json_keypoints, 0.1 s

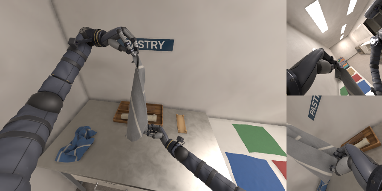R 532 54 1098, 1 100 0, 100 -1 0, 21, tips 15 29 124, 21 64 126, 4 64 125, -13 65 122, -27 67 110. L 545 112 1532, -21 -76 -61, 16 59 -79, 0, tips 13 -51 122, 23 -50 126, 4 -49 125, -13 -47 122, -28 -49 109. Base. Head 9 37. Camera 136 13 1654, 79 12 -60, 15 -99 0
{"right": {"points": [530.4, -66.0, 1098.4, 511.2, 54.2, 1098.3, 551.9, 53.8, 1098.2], "thumb": [14.8, 28.8, 124.4], "index": [20.6, 64.5, 125.5], "middle": [3.8, 64.5, 125.1], "ring": [-12.7, 64.6, 121.6], "little": [-27.2, 66.6, 109.6]}, "left": {"points": [569.9, 203.4, 1605.1, 546.1, 118.0, 1523.6, 542.9, 106.2, 1539.4], "thumb": [13.4, -50.5, 122.5], "index": [23.3, -50.0, 125.6], "middle": [4.0, -48.8, 124.6], "ring": [-12.6, -46.6, 121.8], "little": [-27.7, -48.8, 109.2]}, "base": [0.0, 0.0, 0.000], "head": [0.149, 0.648]}

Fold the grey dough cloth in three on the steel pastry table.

{"right": {"points": [528.9, -67.8, 1094.8, 509.8, 52.4, 1094.6, 550.4, 52.0, 1094.8], "thumb": [14.7, 28.7, 124.2], "index": [20.6, 64.9, 125.0], "middle": [3.8, 65.1, 125.0], "ring": [-12.6, 64.9, 121.7]}, "left": {"points": [570.0, 203.4, 1605.2, 546.1, 118.0, 1523.7, 542.9, 106.2, 1539.5], "thumb": [18.3, -73.3, 110.1], "index": [19.2, -32.3, 117.0], "middle": [4.9, -41.5, 121.5], "ring": [-12.7, -47.1, 121.9], "little": [-27.7, -49.6, 109.2]}, "base": [0.2, 0.0, 0.000]}
